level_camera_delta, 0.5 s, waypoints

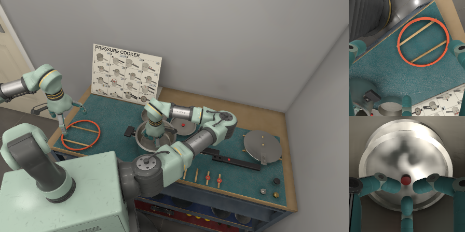R -32 891 586, 0 100 -1, -71 -1 -70, 20, tips 0 -18 130, 16 9 129, -16 9 129. L -409 749 582, 0 100 0, -95 0 32, 130, tips 0 73 147, 63 -36 147, -63 -37 147. Base. Camera 976, 5 76 64, 100 -7 0

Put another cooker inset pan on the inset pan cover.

R495407552501500500509t500495503i504503503m496502503 L500500499500500500499i500500500m500500500 B500500500
